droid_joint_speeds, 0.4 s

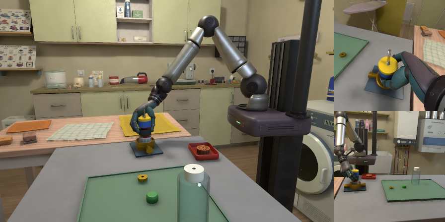R joints 31 39 26 108 72 22 -76, 561 65 909, -7 51 -86, 99 13 -1, 43, tips 15 16 124, 23 74 125, 6 74 125, -10 43 56, -22 42 51. Torso joints 664. Base. Camera 549 941 1187, -9 -97 -22, -100 10 0

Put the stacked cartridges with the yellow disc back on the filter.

[0.01, 0.01, 0.00, 0.00, 0.00, 0.00, -0.01, 0.46, -0.002, -0.083, 0.017, 0.001, 0.050, 0.008, 0.003, 0.047, 0.013, 0.000, 0.000, 0.000, 0.000, 0.000, 0.000, 0.000, 0.000, 0.000, 0.000]
